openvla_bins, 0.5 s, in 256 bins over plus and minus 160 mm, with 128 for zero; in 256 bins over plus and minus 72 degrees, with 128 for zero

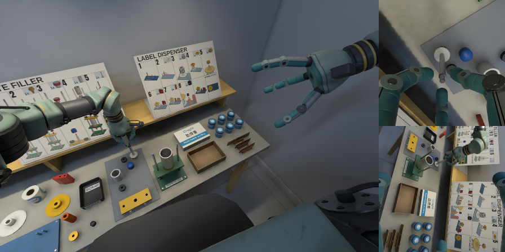R 203 -83 389, -79 32 52, -16 -93 32, 142, tips 0 -82 147, 71 41 147, -71 41 147. L -286 70 704, 0 68 73, 47 65 -60, 27, tips 0 22 147, 19 -11 146, -19 -11 146. Base. Camera 1501, 0 -68 -73

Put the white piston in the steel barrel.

128 128 128 128 128 128 255 128 128 128 128 128 128 128 128 128 128 137 138 128 128 128 12 128 122 127 122 132 126 134 131 126 128 128 128
